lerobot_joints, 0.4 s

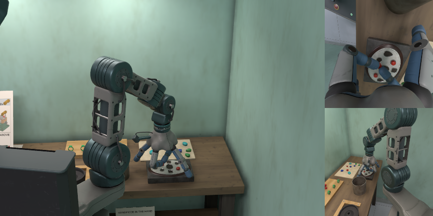R joints 33 -1 0 133 0 46 -11, 429 -232 43, 0 0 -100, 93 -36 0, 6, tips 0 -12 127, 110 0 149, 0 13 127, -110 0 149. Torso joints 502. Base. Camera -1012 -436 951, 90 13 -42, 14 -99 1
{"j1.pos": 32.6, "j2.pos": -0.9, "j3.pos": 0.0, "j4.pos": 133.4, "j5.pos": 0.2, "j6.pos": 46.4, "j7.pos": -10.9, "grip.pos": 4, "thumb_x.pos": 0.0, "thumb_y.pos": -11.8, "thumb_z.pos": 127.0, "index_x.pos": 110.1, "index_y.pos": 0.0, "index_z.pos": 148.8, "middle_x.pos": 0.0, "middle_y.pos": 13.0, "middle_z.pos": 127.0, "ring_x.pos": -110.3, "ring_y.pos": 0.0, "ring_z.pos": 148.9, "t1.pos": 501.7, "forward.pos": 0.0, "left.pos": 0.0, "turn_left.pos": 0.0}

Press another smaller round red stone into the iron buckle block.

{"j1.pos": 32.0, "j2.pos": 0.2, "j3.pos": 1.4, "j4.pos": 133.8, "j5.pos": 0.1, "j6.pos": 44.6, "j7.pos": -7.7, "grip.pos": 0, "thumb_x.pos": 0.0, "thumb_y.pos": -8.8, "thumb_z.pos": 125.0, "index_x.pos": 109.0, "index_y.pos": 0.0, "index_z.pos": 149.8, "middle_x.pos": 0.0, "middle_y.pos": 7.0, "middle_z.pos": 122.0, "ring_x.pos": -109.3, "ring_y.pos": 0.0, "ring_z.pos": 148.9, "t1.pos": 501.6, "forward.pos": 0.1, "left.pos": 0.0, "turn_left.pos": 0.0}
